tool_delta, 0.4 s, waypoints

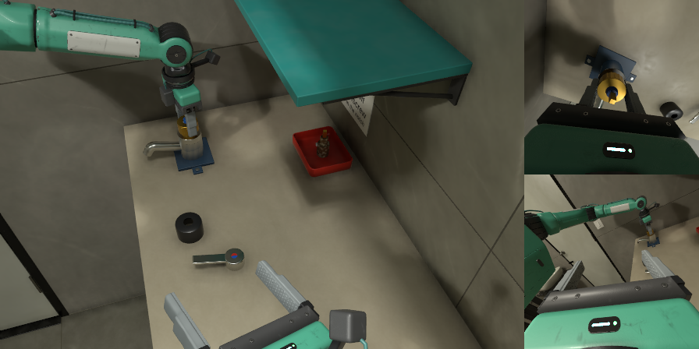R -49 442 254, -58 7 81, 78 33 54, 110. L -187 674 825, 0 100 0, 50 0 -87, 48. Base. Camera 773, -1 72 70, 100 1 0

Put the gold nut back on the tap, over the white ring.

R500500500500500500500 L501499500501500500513
